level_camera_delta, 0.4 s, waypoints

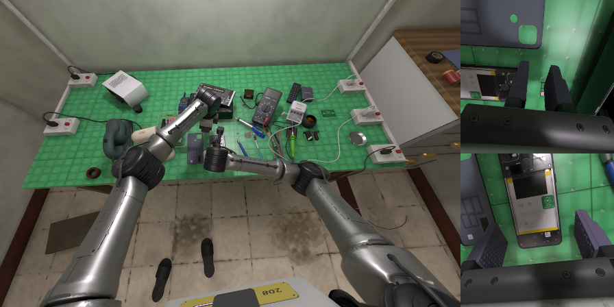R -53 615 263, -3 88 47, 100 0 6, 89. L -115 612 403, -20 98 -3, 3 4 100, 24. Camera 667, 0 92 40, 100 0 0

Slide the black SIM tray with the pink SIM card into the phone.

R495501494500500500500 L523514518504488502500
